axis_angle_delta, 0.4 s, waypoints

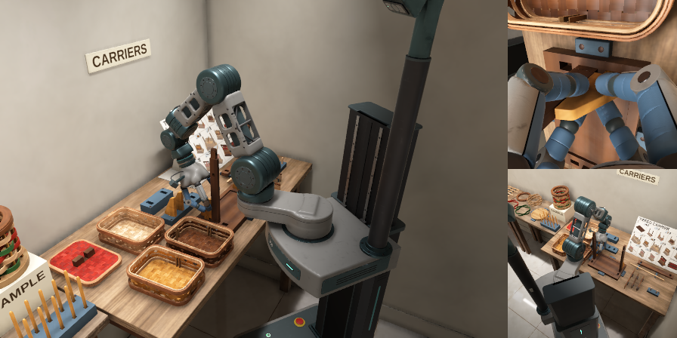R 272 -299 880, -27 35 -90, -18 -93 -31, 17, tips 0 -18 156, 18 0 157, 0 18 157, -18 0 157. Base. Camera 631 763 1646, -39 -78 -49, -90 44 2

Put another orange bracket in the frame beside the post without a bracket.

position: 0.0 0.0 -1.1; gripper: 0.2; thumb: 0.0 0.6 -0.3; index: -1.2 0.0 -0.6; middle: 0.0 -1.2 -0.6; ring: 1.0 0.0 -0.5
base: 0.0 0.0 0.0
